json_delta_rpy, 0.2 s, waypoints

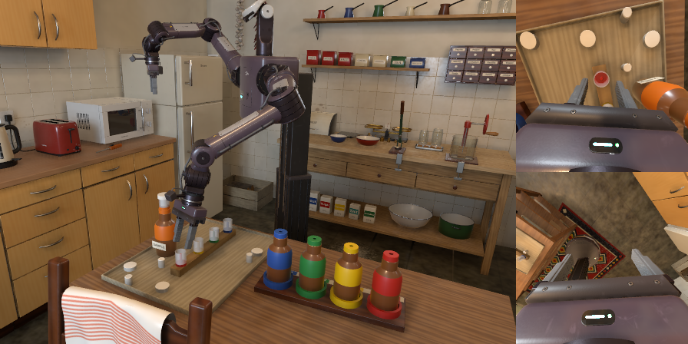R 488 -337 495, 0 0 -100, 0 -100 0, 110. L 484 481 106, 26 13 -96, 44 -90 1, 51. Base. Camera 613 1502 646, -33 -90 -29, -94 33 3

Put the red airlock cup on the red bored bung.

{"right": {"position": {"x": 0.6, "y": 0.0, "z": -0.4}, "rotation": {"roll": 0.0, "pitch": -0.1, "yaw": 0.0}}, "left": {"position": {"x": 4.7, "y": 2.7, "z": -8.2}, "rotation": {"roll": -0.1, "pitch": 0.3, "yaw": 0.4}}, "base": {"forward": 0.2, "left": 0.0, "turn_left": 0.0}}
